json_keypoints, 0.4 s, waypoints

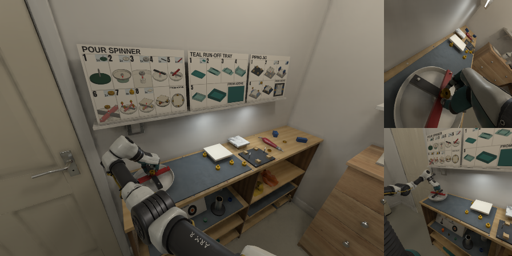R 633 -238 103, -1 0 -100, -7 -100 0, 13, tips 14 27 124, 16 66 126, 7 45 63, -10 42 57, -22 41 51. Base. Head -38 24. Camera 85 -58 618, 71 -56 -44, -61 -79 2
{"arm": {"points": [633.5, -238.2, 223.4, 633.9, -221.3, 103.4, 631.5, -254.7, 103.4], "thumb": [13.8, 27.0, 124.1], "index": [15.7, 65.8, 125.5], "middle": [6.7, 45.2, 63.1], "ring": [-10.3, 41.8, 56.6], "little": [-21.6, 40.9, 51.2]}, "base": [0.0, 0.0, 0.000], "head": [-0.655, 0.419]}

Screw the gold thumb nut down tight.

{"arm": {"points": [634.6, -237.9, 223.4, 633.0, -221.9, 103.5, 634.4, -253.5, 103.4], "thumb": [13.9, 26.4, 124.1], "index": [15.5, 66.3, 125.5], "middle": [6.8, 45.2, 63.1], "ring": [-10.5, 42.0, 56.5], "little": [-21.9, 40.7, 51.1]}, "base": [0.1, -0.1, 0.000]}
